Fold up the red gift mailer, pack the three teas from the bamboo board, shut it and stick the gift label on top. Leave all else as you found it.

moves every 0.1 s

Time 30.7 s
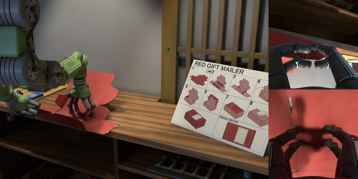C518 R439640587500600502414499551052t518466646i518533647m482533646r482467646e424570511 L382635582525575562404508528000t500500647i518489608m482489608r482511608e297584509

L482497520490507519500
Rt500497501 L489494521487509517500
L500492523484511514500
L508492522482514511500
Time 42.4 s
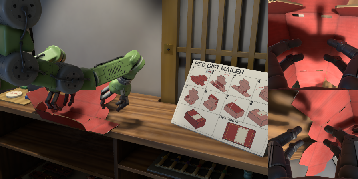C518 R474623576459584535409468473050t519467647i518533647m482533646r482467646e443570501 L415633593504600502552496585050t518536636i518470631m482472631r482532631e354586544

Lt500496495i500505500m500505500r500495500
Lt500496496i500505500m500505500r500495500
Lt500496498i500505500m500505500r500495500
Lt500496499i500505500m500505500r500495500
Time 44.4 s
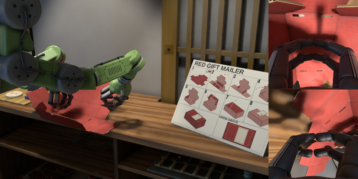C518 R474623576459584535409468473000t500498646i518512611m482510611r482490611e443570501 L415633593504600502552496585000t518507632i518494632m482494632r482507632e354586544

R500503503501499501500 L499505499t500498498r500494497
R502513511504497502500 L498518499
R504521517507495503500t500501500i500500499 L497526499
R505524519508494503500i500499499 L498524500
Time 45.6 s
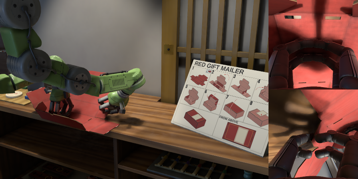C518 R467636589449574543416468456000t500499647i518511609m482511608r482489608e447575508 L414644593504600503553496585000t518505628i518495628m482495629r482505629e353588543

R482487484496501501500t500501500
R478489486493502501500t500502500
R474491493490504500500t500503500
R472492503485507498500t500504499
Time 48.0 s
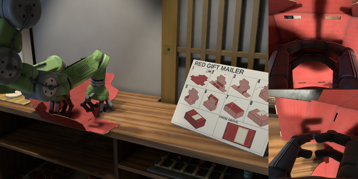C518 R458632565493598517408487537000t500500647i518511609m482511608r482489608e423574488 L414644594504600503553496585000t518506628i518496628m482495629r482505629e353588543

R483506456499520484500 Lt500502501i500500501m500502500r500499500
R480506456505518481500e471505433 Lt500499500i500504499m500506498r500495498e498501498
R477507458509516480500e479507427 Lt500491495i500515491m500517490r500484490e498500498
R475507465512513480500e496506429 Lt500483488i500524481m500526480r500474479e498500498
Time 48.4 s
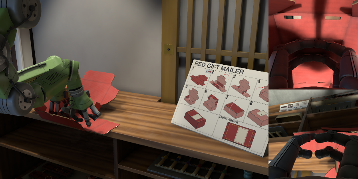C518 R450634546524595520421507561000t500500647i518511608m482511608r482489608e412576461 L414644594504600503553496585000t518507628i518496628m482495628r482506629e353588543

R475507481515509484500e513503444 Lt500482487i500526479m500527478r500472477e498500498
R476505502517504489500e522502467 Lm500527478e498500498
R483501516511499497500 Lt500482488m500528478
R498494521498494505500 Li500526479
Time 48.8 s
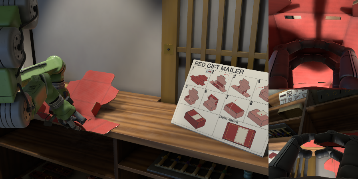C518 R442636544540584536427506569000t500500647i518511608m482511608r482489608e418577446 L414644593504600503553496585000t518506628i518496628m482495628r482505628e353587543

R509489521488488510500
R510489520485482512500 Lt500482488i500527479m500529478r500471478
R508492519486479513500 Lr500471477
R506494519488478513500t500500499 Lt501484488i500525480m500527479r500473478
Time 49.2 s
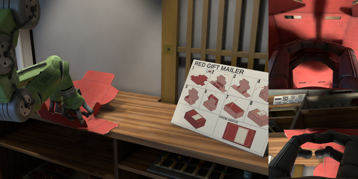C518 R445632552519595526413504549000t500500647i518511608m482511608r482489608e413578462 L414644593504600503553495585000t518506628i518496629m482495629r482505629e353587543

R504495519489477513500 Lt501488491i500520485m500522484r500478483
R501497519489476513500 Lt500492494i500515490m500517489r500483488
R497499519489476513500 Lt499496497i500509494m500511493r500489493
R494499519491476514500t500502499 Lt499500500i500502499m500504498r500495498
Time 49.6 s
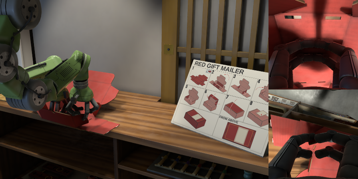C518 R444631559494599512402492516000t500499647i518511608m482511608r482489608e419577482 L414644593504600503553496585000t518507628i518497628m482495629r482505629e353587543

R490499519493479512500 Lt500502501i500499501m500501500r500499500
R484500518494484506500 Lt500495497i500508495m500510494r500489494
R478501516495491501500 Lt500487492i500519487m500521486r500479485
R473504511495497496500 Lt500482488i500525480m500527479r500473478
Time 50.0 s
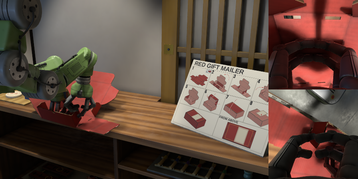C518 R438631566482598499402482494000t500500646i518511608m482511608r482489608e423574495 L414645594504600503553496585000t518507627i518496627m482494628r482505628e353587543

R474505507496500494500
R479506503497500495500t500502500 Li500526480m500528479
R486505501 Lt501483488r500473478
Lr500472478
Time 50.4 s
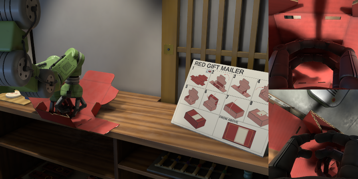C518 R429633568489599495401488494000t500501647i518511608m482511608r482489608e421574496 L414644594504600503553496585000t518506628i518496628m482495628r482505628e353587543

R499501500500501500500 Li500526479m500528478
Lt500482488
R507497498501500501500 Li500527479m500529478
R522491494502500504500t501500500 Lt500486490i500523483m500525482r500476481
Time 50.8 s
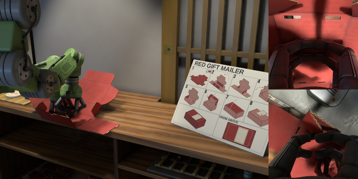C518 R430633568488599495401488494000t500501647i518511608m482511608r482489608e421574496 L414644594504600503553496585000t519506628i518496628m482494629r482505629e353587543

R533488485502500504500t500499500 Lt500490493i500518488m500520487r500481486
R534489473t500499500 Lt500494496i500512492m500514491r500486491
R525493472500500501500 Lt500498499i500506497m500508496r500492496
R512497485 Lt500502501i500500501m500502500r500499500
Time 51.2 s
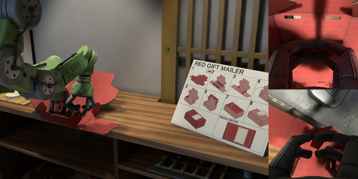C518 R443628558484599498402484494000t500500647i518511608m482511608r482489608e422573490 L414644594504600503553496585000t519507628i518496628m482495628r482505629e353587543

Lt500499500i500503499m500506498r500495498
Lt500490495i500514491m500517490r500483490
Lt500483489i500523482m500525481r500474480
Lt500482487i500526479m500527478r500472477
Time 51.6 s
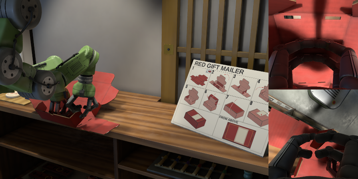C518 R443628558484599497401484494000t500500647i518511608m482511608r482489608e422572489 L414644594504600503553496585000t519506628i518496627m482494628r482505628e353587543

Lt499483488m500528478
Lt499483488r500472478
hold
Lt500482488
Li500527479m500529478
hold
R502501500500500501500 Lr500472477
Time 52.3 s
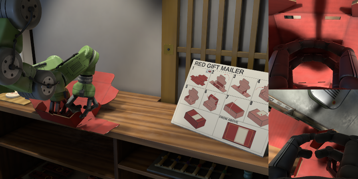C518 R443628557484599497401484494000t500500647i518511608m482511608r482489608e422572489 L414644594504600503553496585000t518506628i518496628m482495629r482505629e353587543

R508502494500505509500 Lt500485490i500523482m500525481r500475481
R515504488500510519500 Lt500489493i500518487m500520486r500480486
R518505485501513523500 Lt500494496i500512492m500514491r500486491
R518506484503515522500 Lt500498499i500506497m500508496r500492496
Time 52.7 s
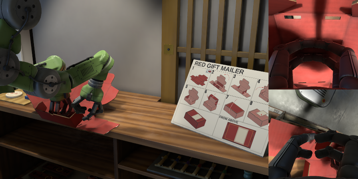C518 R448629553462593501408462506000t500500647i518511608m482511608r482489608e427571490 L414644594504600503553496585000t518506628i518496628m482495629r482505629e353587543

R516508483505517519500 Lt500502501i500500501m500502500r500499500
R514509483508518515500 Lt500499500i500504499m500506498r500495498
R512511483511520511500 Lt500490495i500515491m500517490r500484490
R510512482513522508500 Lt500483488i500524481m500526480r500474479
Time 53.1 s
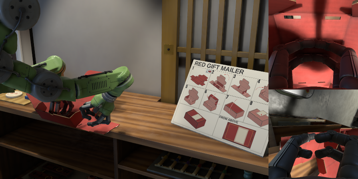C518 R454633546444579525424439523000t500500647i518511608m482511608r482489608e428573485 L414644594504600503553496585000t518507628i518496628m482495628r482505629e353587543

R509514482514523506500 Lt500482487i500526479m500528478r500472477
R509515483515523505500
R500500501500500500500 L500500501500500500500
Lt501482488i500526479
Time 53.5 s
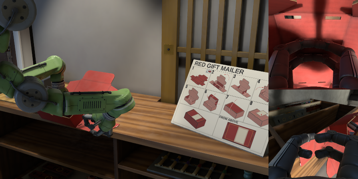C518 R457637542447570547434431529000t500500647i518511608m482511608r482489608e422576480 L414644593504600503553496585000t518507628i518497628m482495629r482505629e353587543

L500501501i500526478m500528477
Lt501481487i500527478r500471476
hold
Lt500483487i500526478m500527477r500472477
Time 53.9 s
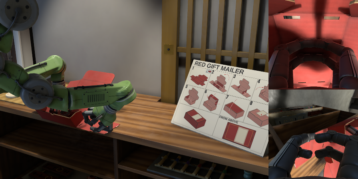C518 R456636543446573542432433529000t500500647i518511608m482511608r482489608e424575481 L415644594504600503553495585000t519506629i518496629m482495630r482505630e353587543

R501505495503505502500 L498504498t500487490i500521483m500523482r500477482
R505513489508513506500 L498507499t500491493i500516488m500517487r500482487
R506522488510516508500 L498509499t500496496i500510493m500512492r500488492
R506528494510515505500 L498512499t500500498i500504497m500505496r500495496
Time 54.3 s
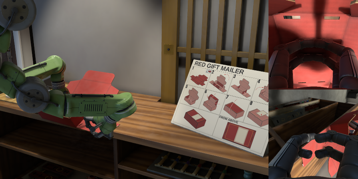C518 R458640540448564556441425531000t500500647i518511608m482511608r482489608e422578479 L415644594504600503553495585000t519506629i518496628m482495629r482505629e353587543

R508525503507511502500 L498513499t500503501i500498501m500501500r500500499
R510518511504507501500 Lt500498499i500505498m500507497r500493497
R512508518 Lt500489494i500516490m500517489r500482488
R512500521 Lt500482488i500524480m500526479r500473478
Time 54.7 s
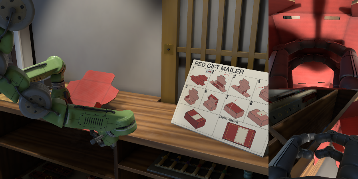C518 R462648544453558567447421531000t500500647i518511608m482511608r482489608e425582480 L415645594504600504553495585000t519507627i518496627m482495627r482506628e353587543

R510487517497497501500 Li500525480m500527479r500472478
R505474510495494503500
R500466506494492503500 Lt499483489i500526480r500472479
R496464506494491503500 Lm500528479
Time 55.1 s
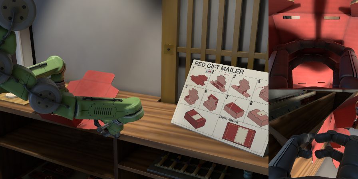C518 R465639548447560560447421532000t500500647i518511608m482511608r482489608e430578483 L415645594504600503553495585000t519506627i518496627m482494628r482505628e353587543

R492464508494490504500 Li500527480r500472478
R487465511494490505500 Lt500483488i500527479
R483468514493490505500 Lt501482488i500528479m500529478
R479472516493490505500 Lt501485489i500524481m500526480r500474480
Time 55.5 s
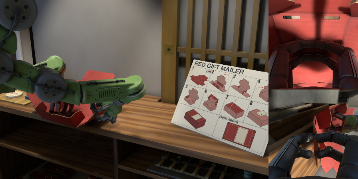C518 R459624552436562546447422533000t500499647i518511608m482511608r482489608e434571486 L415644594504600503553495585000t518506628i518496628m482494628r482505629e353587543

R476476518494490505500 Lt500489492i500520486m500521485r500479485
R473479519494490504500t500502499 Lt500493495i500514491m500516490r500485490
R472484521494490504500 Lt500497498i500508496m500510495r500490495
R470489522494490505500 Lt500502501i500502500m500504499r500497499
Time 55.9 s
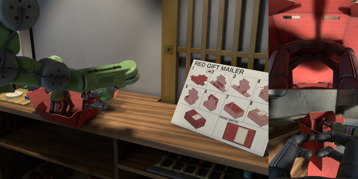C518 R448615559427562530447422532000t500499647i518511608m482511608r482489608e435565492 L415644594504600503553495585000t519506628i518496628m482495628r482505628e353587543

R469494522494490505500t500502499 Lt500503502i500499502m500501501r500499501
R468498522494491504500 Lt500497499i500506498m500507497r500493497
R476500517495493503500t500502500 Lt500489494i500516490m500518489r500482488
R489500509 Lt500482488i500525480m500527479r500473478
